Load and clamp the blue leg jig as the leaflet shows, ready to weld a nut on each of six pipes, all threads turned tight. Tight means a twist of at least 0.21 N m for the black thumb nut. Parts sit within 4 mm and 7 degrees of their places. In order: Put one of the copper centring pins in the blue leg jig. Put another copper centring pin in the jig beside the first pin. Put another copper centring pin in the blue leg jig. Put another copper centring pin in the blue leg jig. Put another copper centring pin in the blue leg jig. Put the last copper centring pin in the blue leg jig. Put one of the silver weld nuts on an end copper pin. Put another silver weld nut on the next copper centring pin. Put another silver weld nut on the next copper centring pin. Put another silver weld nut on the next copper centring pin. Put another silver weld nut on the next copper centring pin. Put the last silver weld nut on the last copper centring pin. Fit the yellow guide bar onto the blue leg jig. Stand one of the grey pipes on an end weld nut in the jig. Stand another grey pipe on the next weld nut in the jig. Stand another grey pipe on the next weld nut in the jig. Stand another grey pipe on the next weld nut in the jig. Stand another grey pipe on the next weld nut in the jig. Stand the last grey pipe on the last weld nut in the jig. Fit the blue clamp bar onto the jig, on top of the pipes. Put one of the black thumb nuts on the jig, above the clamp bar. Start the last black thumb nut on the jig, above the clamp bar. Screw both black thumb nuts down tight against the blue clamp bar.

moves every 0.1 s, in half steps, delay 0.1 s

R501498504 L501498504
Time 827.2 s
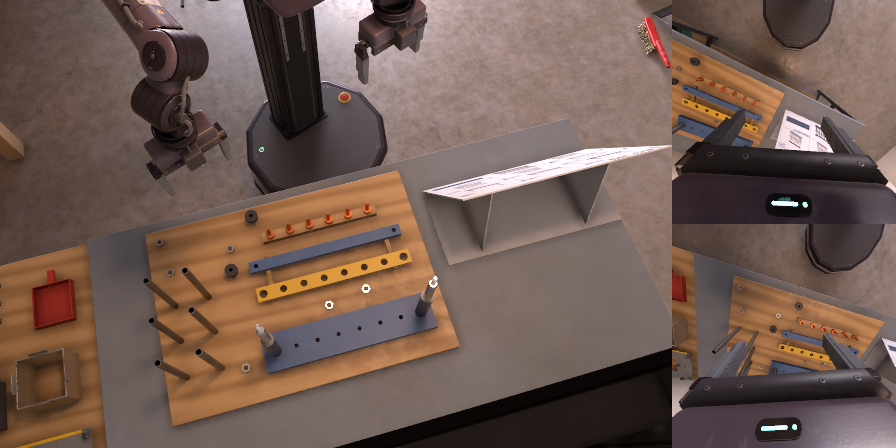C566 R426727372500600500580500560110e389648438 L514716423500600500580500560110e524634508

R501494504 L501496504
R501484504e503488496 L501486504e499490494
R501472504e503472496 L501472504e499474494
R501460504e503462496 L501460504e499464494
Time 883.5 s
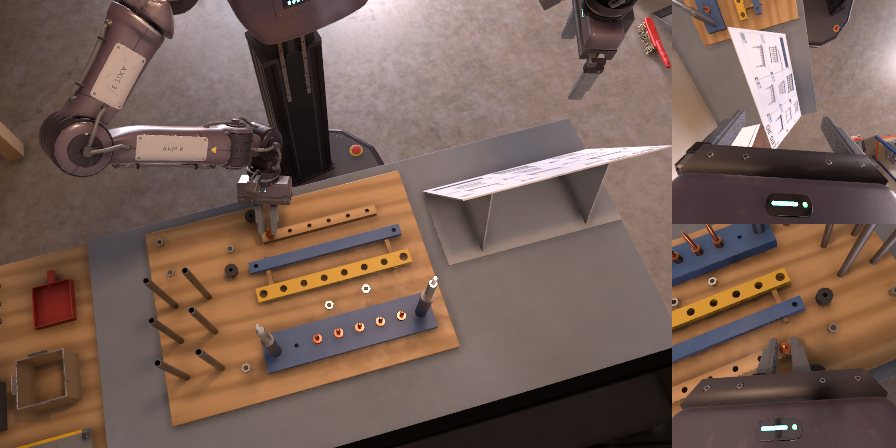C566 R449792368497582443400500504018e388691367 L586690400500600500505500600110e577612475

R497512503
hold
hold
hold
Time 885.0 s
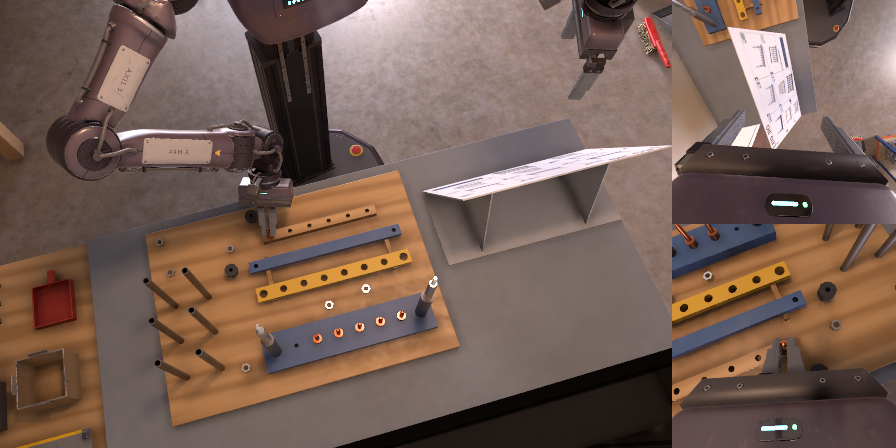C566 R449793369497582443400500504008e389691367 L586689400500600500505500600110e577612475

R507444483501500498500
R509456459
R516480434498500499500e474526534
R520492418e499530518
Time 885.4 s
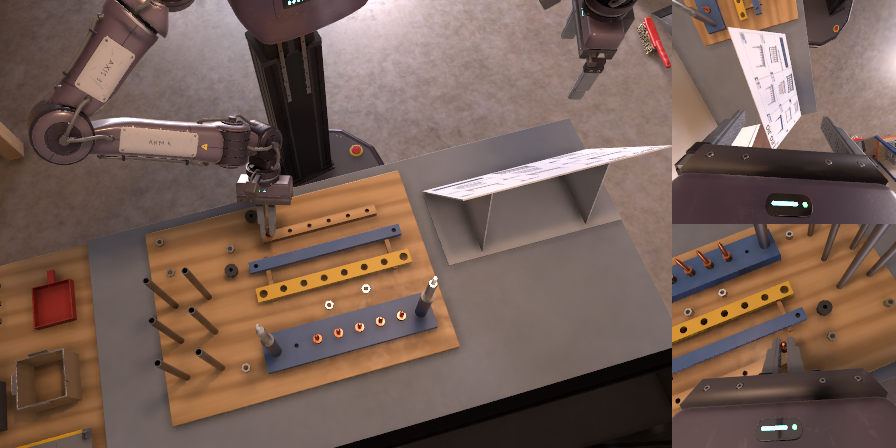C566 R450783362497582443400500504008e377693376 L585689400500600500505500600110e577612475

R526496410e514526504
R528500406e525522492
R528498406e531516486
R525498407e536510481
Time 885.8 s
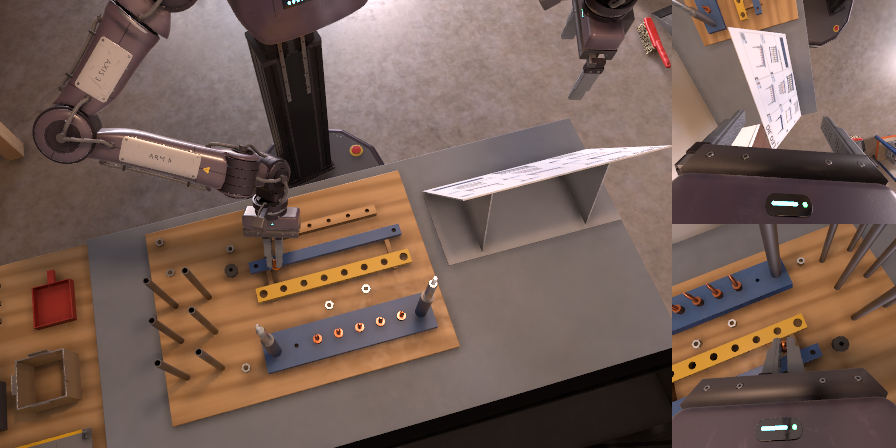C566 R456783341497582443400500504008e381698376 L586690400500600500505500600110e577612475

R526498405
R527500406
R527500408
R522504417
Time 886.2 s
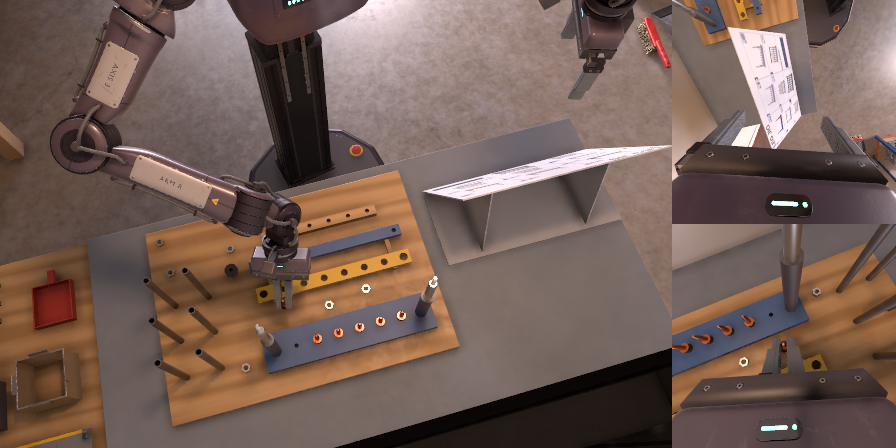C566 R462783319497582443400500505008e390699371 L585689400500600500505500600110e577612475

R518514432
R513520454
R505520483
R500514500
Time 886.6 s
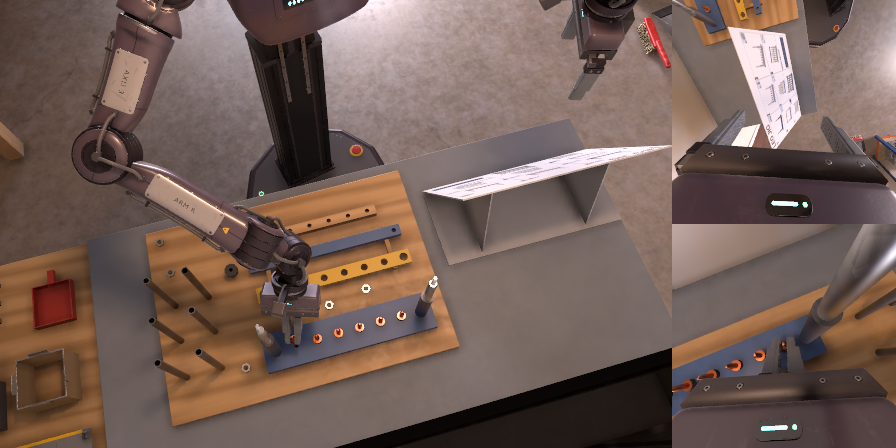C566 R466787306497582443400500504008e396701368 L586690400500600500505500600110e577612475

R497508503
R499502504
hold
hold
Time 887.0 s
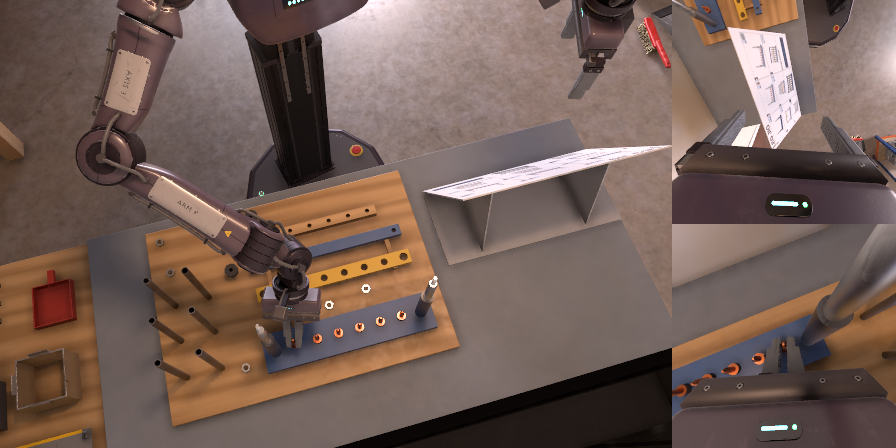C566 R466789306498582442400500504008e397701368 L585689400500600500505500600110e577612475

hold
hold
hold
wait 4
R499502502
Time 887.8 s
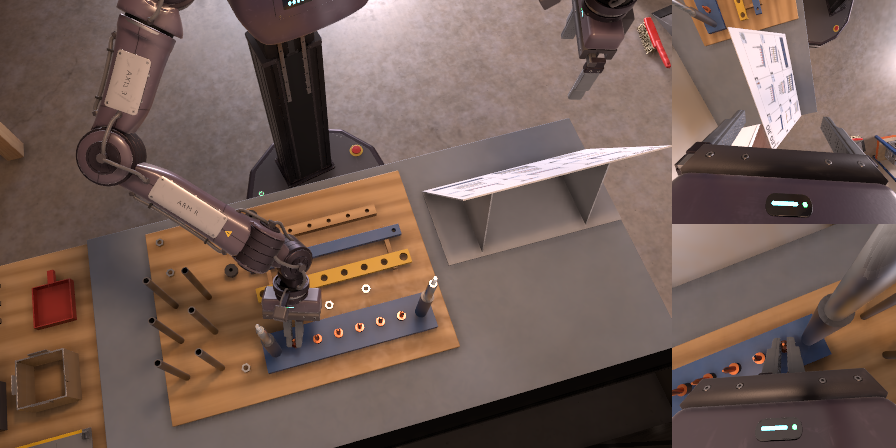C566 R466789306498582442400500504008e397701368 L585689400500600500505500600110e577612475

R499506502
R501508502
R499506502
R499506502
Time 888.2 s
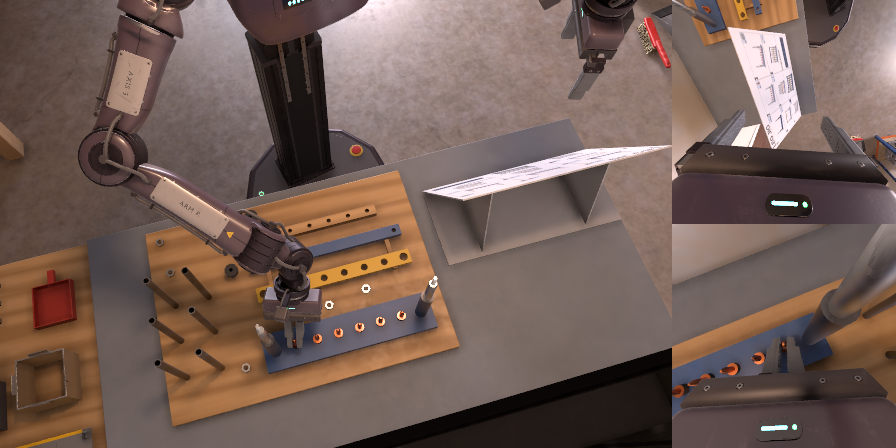C566 R466791306498582442400500504008e397702368 L586689400500600500505500600110e577612475

R499508502
R499508502
R499506502
R499504502
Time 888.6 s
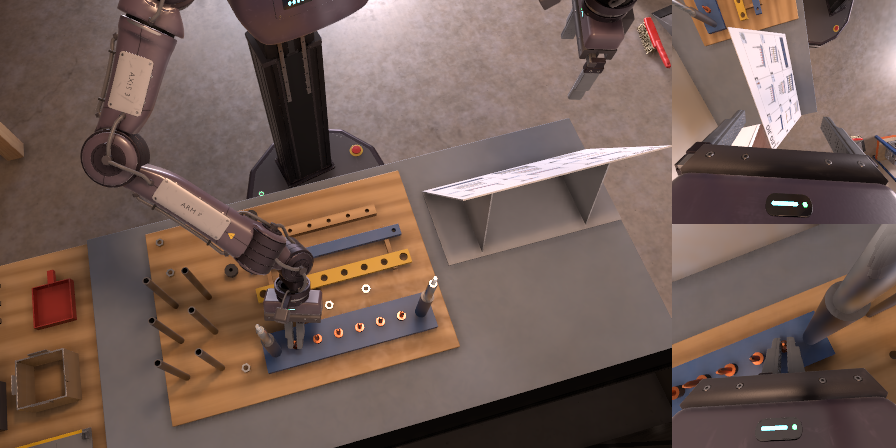C566 R466793306498582442400500504008e398702368 L585689400500600500505500600110e577612475

R499502502500500500510
hold
hold
hold
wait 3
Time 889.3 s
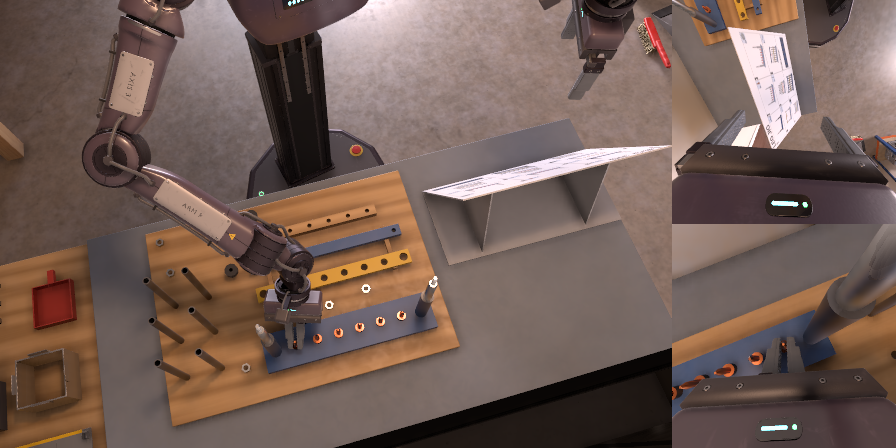C566 R466793306497582443400500504008e398703368 L585689400500600500505500600110e577612475

hold
hold
hold
R498484501
R496470507500500500510
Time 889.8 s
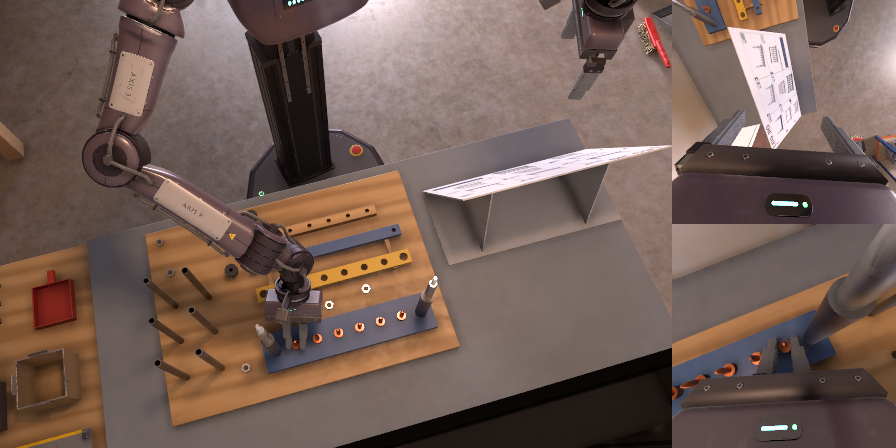C566 R466793306498582443400500504018e398702368 L586689400500600500505500600110e577612475

R485466533498500499500
R475468564496502501500
R463480583494502500500
R457494590492500500500
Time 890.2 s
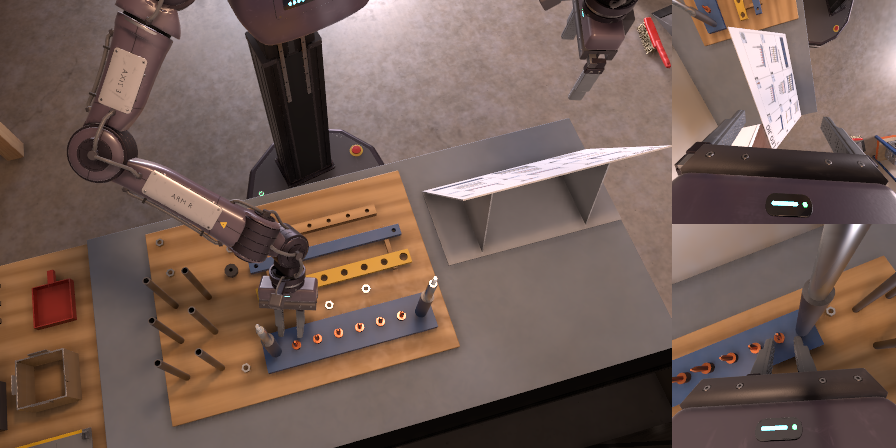C566 R462786315497580441400500505028e388699371 L586689400500600500505500600110e577612475

R449504567485500502500
R444506532477502502500
R446504477473504501500
R454504425470504502500
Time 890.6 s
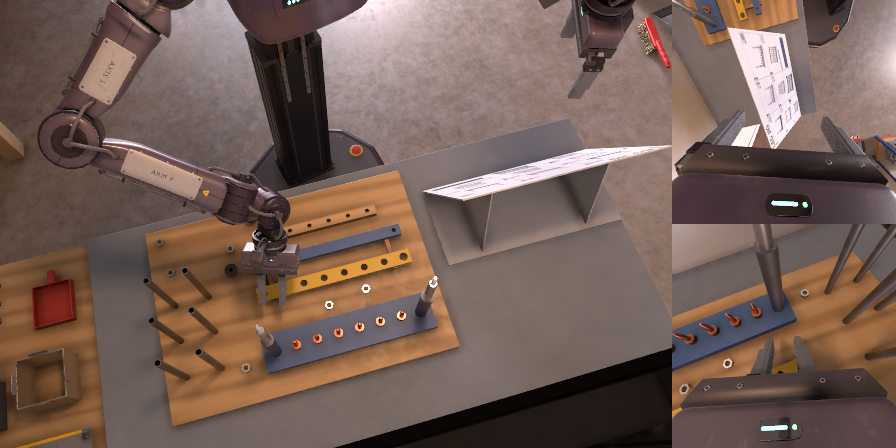C566 R452786327496573432400500506028e382694373 L585689400500600500505500600110e577612475

R461504398468504502500
R465502393468502502500
R469504400470502502500
R473510414475502501500
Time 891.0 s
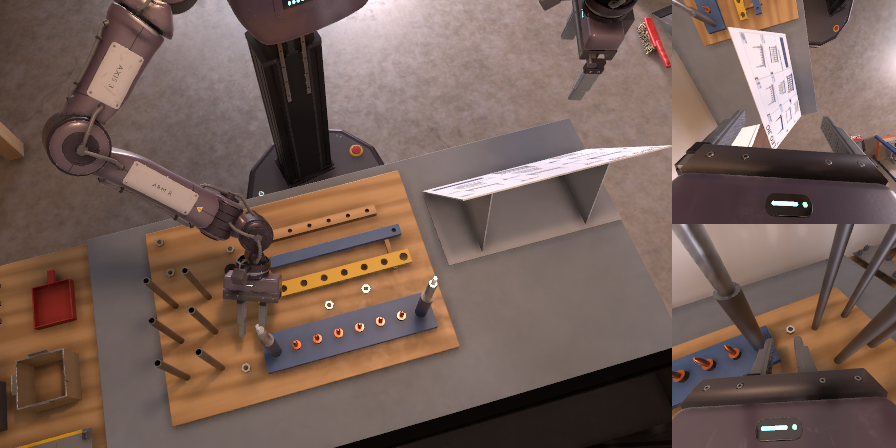C566 R443788307493556417400500508028e387692368 L586690400500600500505500600110e577612475

R483520448485502500500
R494528484
R502520501498500499500
hold
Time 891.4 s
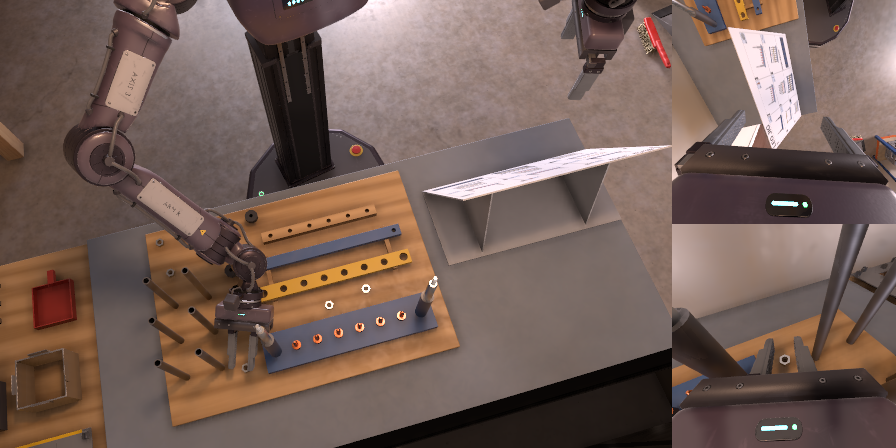C566 R439792294491546412400500510028e394697367 L585689400500600500505500600110e577612475

R499500504
hold
R499500502
hold
R499502502500500500497
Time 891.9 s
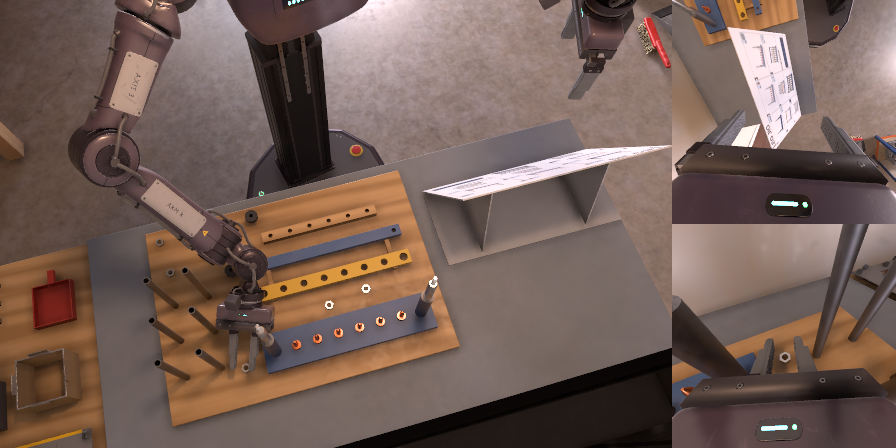C566 R439793294491545411400500510028e395698367 L585689400500600500505500600110e577612475

R499512502
R502520501
R502524501
R499522502
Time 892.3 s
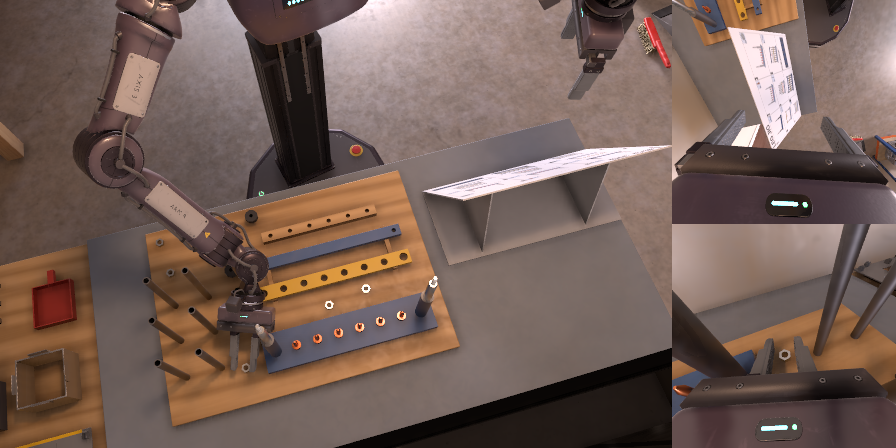C566 R439797294491545411400500510025e398700367 L585689400500600500505500600110e577612475

R501514502
R499506502
hold
hold
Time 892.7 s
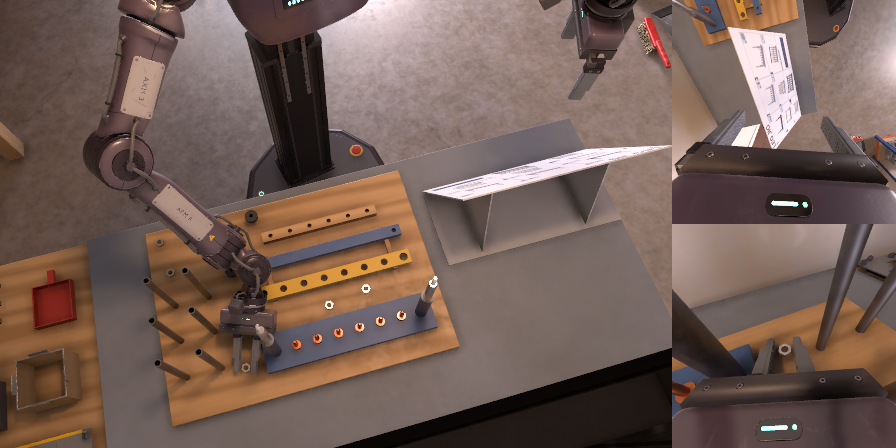C566 R439800294491545411400500510025e399702368 L585689400500600500505500600110e577612475

R499498502500500500475
hold
hold
hold
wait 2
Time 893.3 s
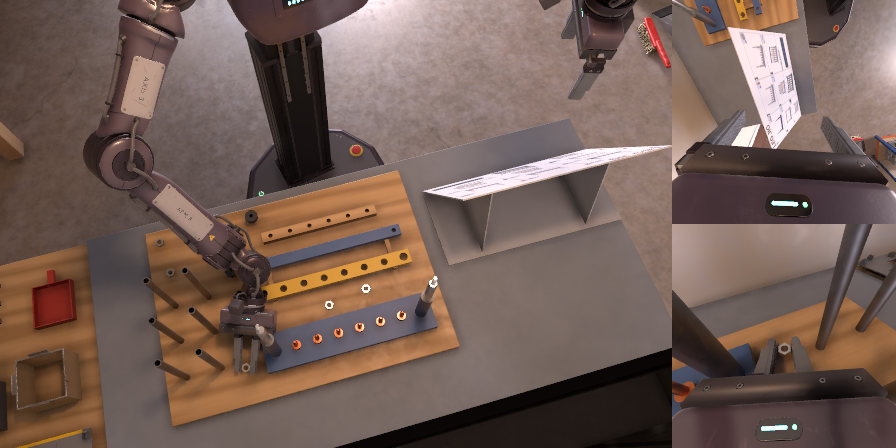C566 R439800294491545411400500510017e399702368 L585689400500600500505500600110e577612475

hold
hold
R499484502e498488493
R501468504
R509448519500496500500
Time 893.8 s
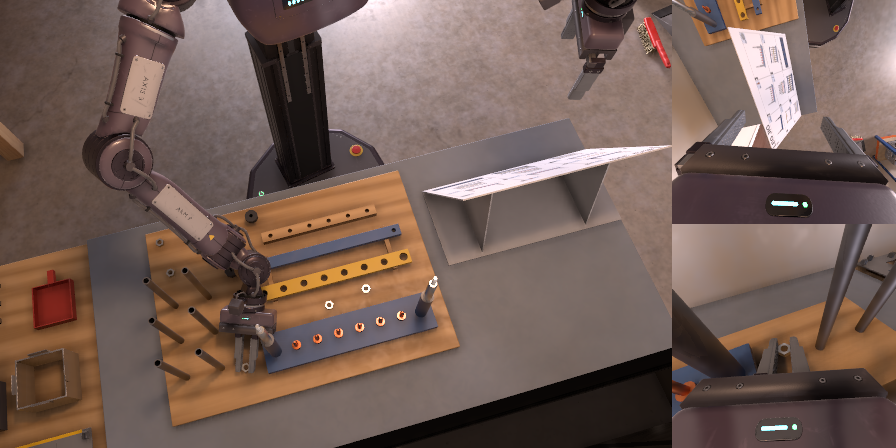C566 R439798294491545411400500509016e397699367 L585690400500600500505500600110e577612475

R521436537500492500500
R536446559498486499500
R549462580498480499500e494488498
R555468587500478500500e494506507
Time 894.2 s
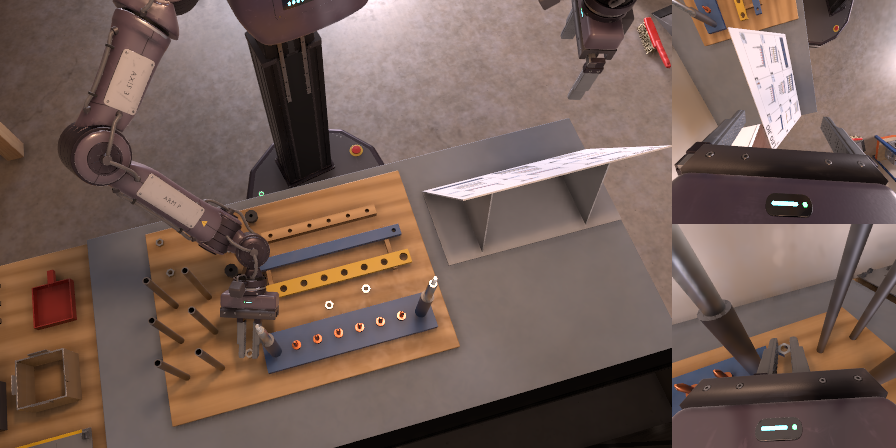C566 R446786304499546411400500501016e393692365 L585689400500600500505500600110e577612475

R557470580500478500500e498514508
R564472530498478499500e506510502
R568478477498482499500
R557492449498488499500
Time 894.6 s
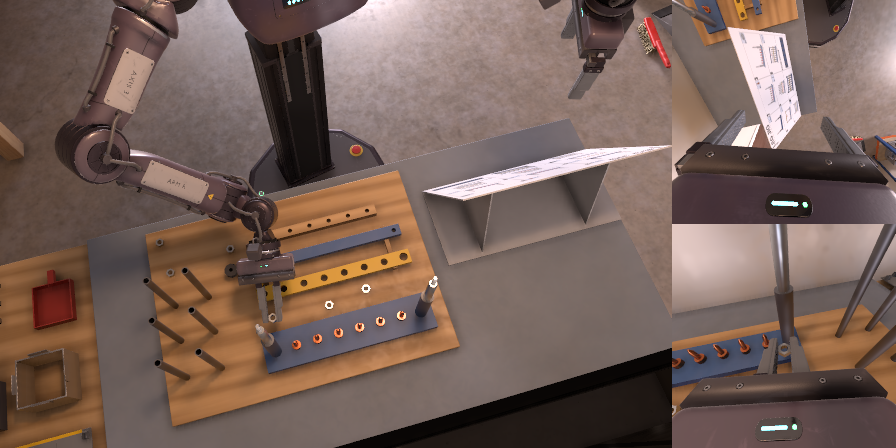C566 R459780314513545412401500485016e393694366 L585689400500600500505500600110e577612475

R539508446500492500500
R519518468
R504520493
R499512504
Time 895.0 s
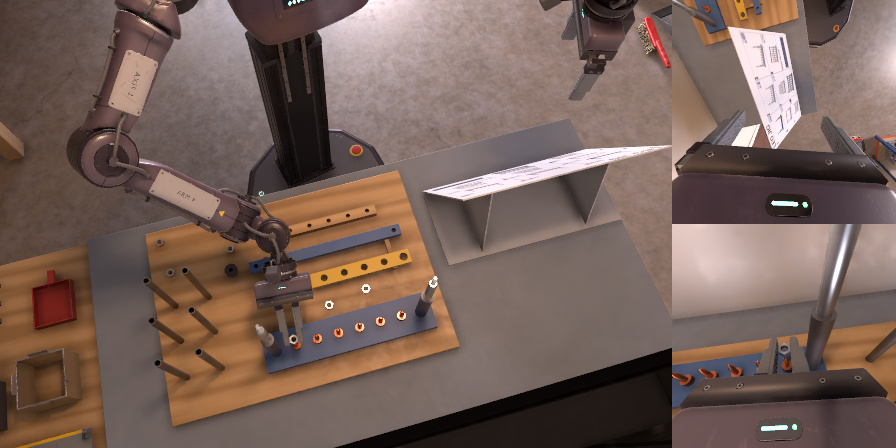C566 R467783305517545413402500481016e396696365 L586690400500600500505500600110e577612475

hold
R498500501
hold
hold
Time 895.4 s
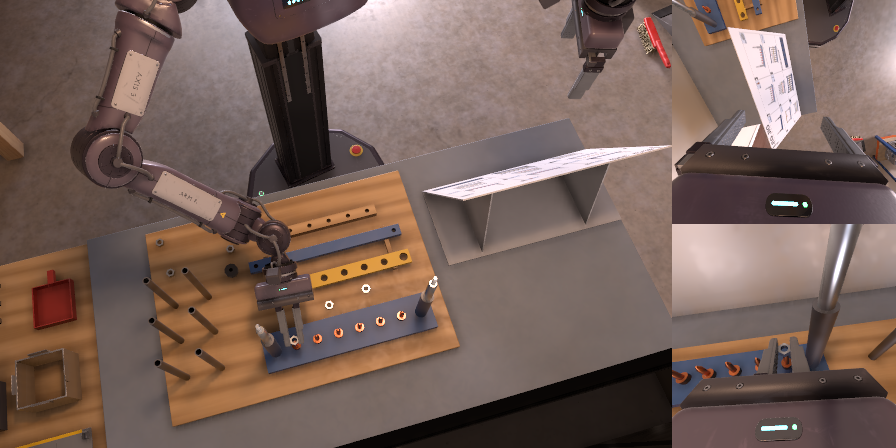C566 R467784305518545413402500480016e397696365 L585689400500600500505500600110e577612475

hold
R499498504
R499502504
R499504504
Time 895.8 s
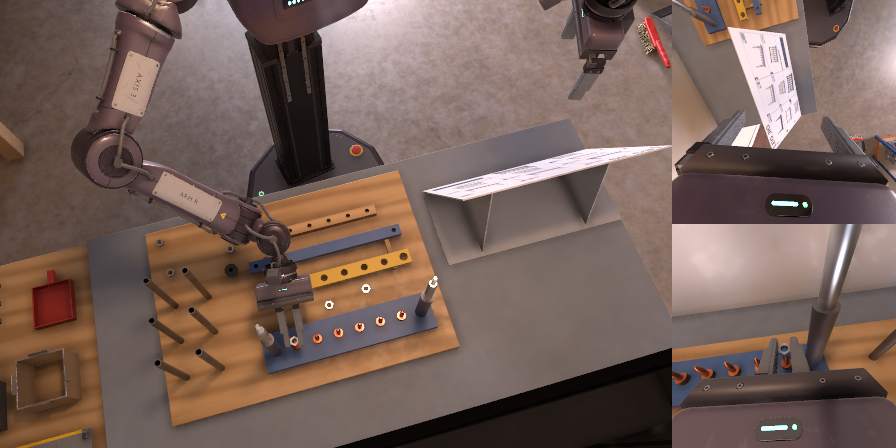C566 R467784305517545413402500480016e397696365 L585689400500600500505500600110e577612475

R499506504
R499508504
R499508502
R499508502
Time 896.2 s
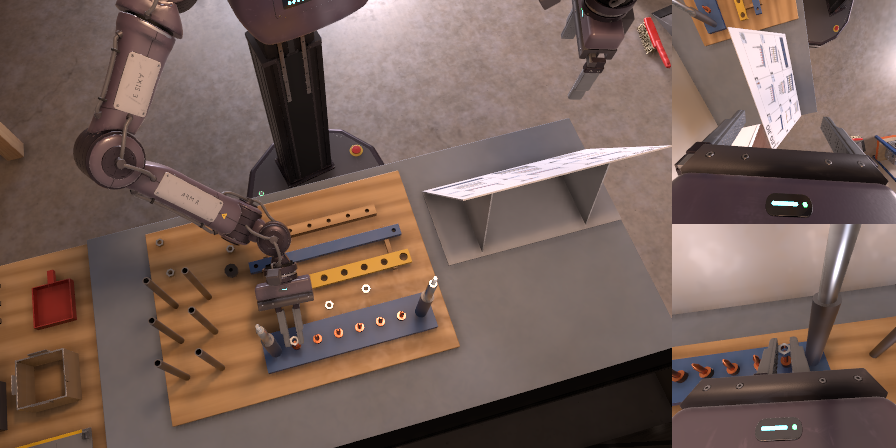C566 R466786305517545413402500480016e398697366 L585689400500600500505500600110e577612475

R499508502
R499508502
R499508502
R498508501
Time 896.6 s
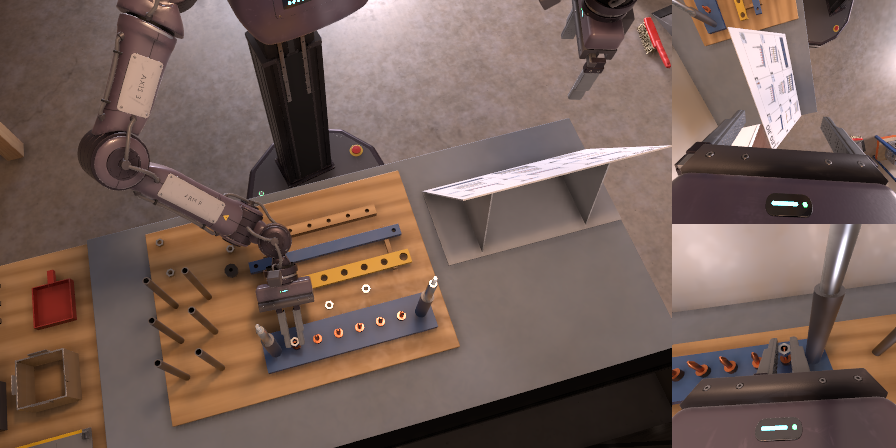C566 R467788305517545413402500480016e399699366 L585689400500600500505500600110e577612475

R499508502
R499508504
R499508502
R499508502
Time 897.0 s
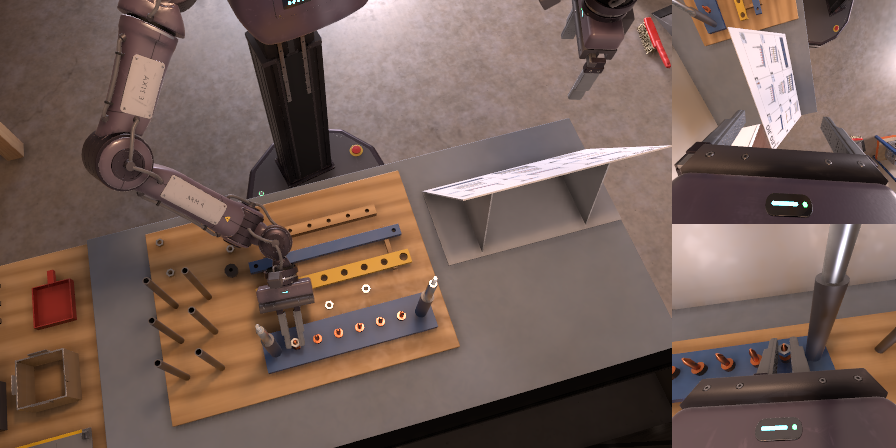C566 R466790305517545413402500480016e400700366 L585689400500600500505500600110e577612475

R499508502
R499508502
R499506502
R498502501500500500510
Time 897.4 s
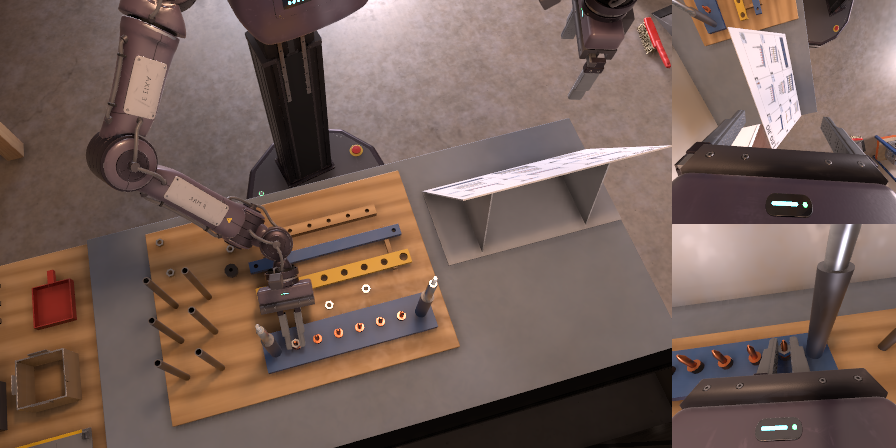C566 R467793305518545413402500480016e401702367 L585689400500600500505500600110e577612475

R499500504500500500509
hold
hold
hold
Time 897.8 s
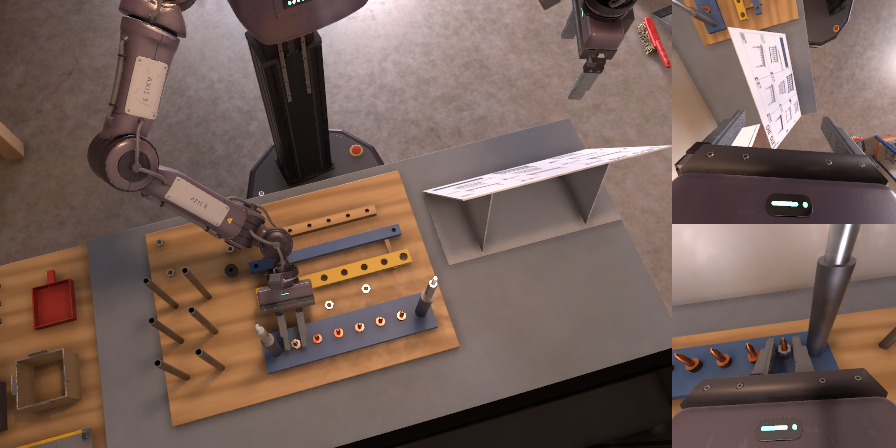C566 R466793305517545413402500480025e401702367 L585689400500600500505500600110e577612475

hold
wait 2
R498484501
R499470504500500500511
R499452520
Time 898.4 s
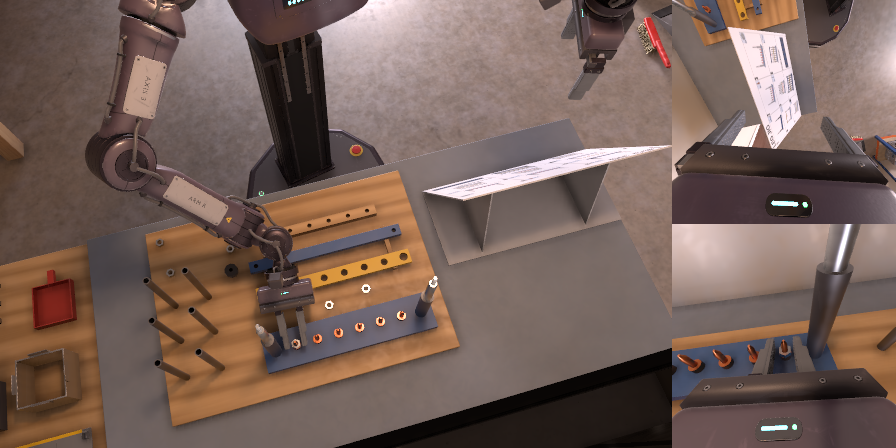C566 R466791305517545413402500480025e401701366 L586689400500600500505500600110e577612475

R497442541
R492458568502500501500
R482482590504502501500
R454498587508502502500e473504515
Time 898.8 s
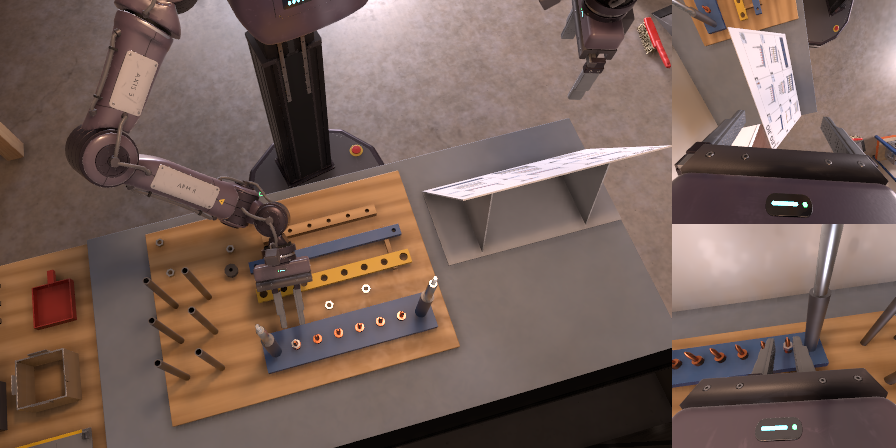C566 R465781319517547414402500481025e395696366 L585689400500600500505500600110e577612475

R427504571512504503500e442500532
R411508561514504502500e432486536
R405508553514504502500e433472534
R403510551514504502500e428470543
